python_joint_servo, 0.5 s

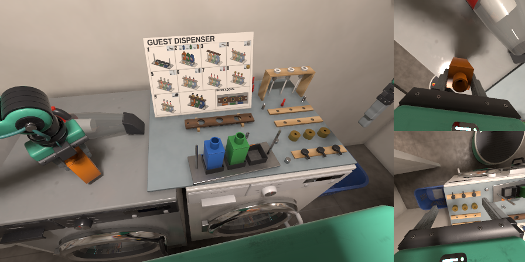R joints 28 122 -31 121 115 -77 12, 350 -535 245, 0 0 -100, 0 100 0, 110. L joints 99 59 -103 128 -96 84 102, 469 262 118, 10 6 -99, 55 -84 1, 50. Torso joints 630. Base. Camera 129 -15 567, 64 -13 -76, -20 -98 0
right.servo_j([0.483, 2.136, -0.533, 2.113, 2.013, -1.340, 0.210])
right.gripper.move(0.110)
left.servo_j([1.729, 1.032, -1.797, 2.231, -1.682, 1.467, 1.780])
left.gripper.move(0.050)
torso.move(0.630)
base.move(0.000, 0.000, 0.000)

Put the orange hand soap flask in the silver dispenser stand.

right.servo_j([0.484, 2.137, -0.534, 2.113, 2.014, -1.340, 0.209])
left.servo_j([1.811, 0.779, -1.683, 2.215, -1.521, 1.516, 1.592])
left.gripper.move(0.037)
